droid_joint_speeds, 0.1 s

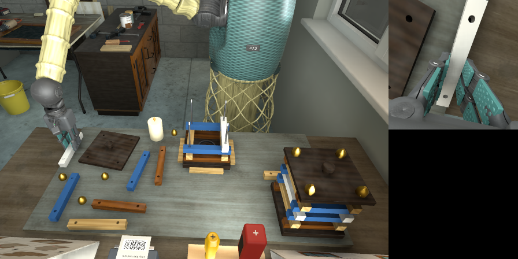R joints 140 57 2 90 -58 -52 -4, 670 -683 867, 0 0 -100, 8 -100 0, 21. Torso joints 642. Base. Camera 1261 -151 1514, -74 -8 -67, -11 99 0

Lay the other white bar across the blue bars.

[0.30, -0.07, -0.05, 0.12, 0.02, -0.20, 0.09, 1.00, 0.011, 0.000, 0.000, 0.00]
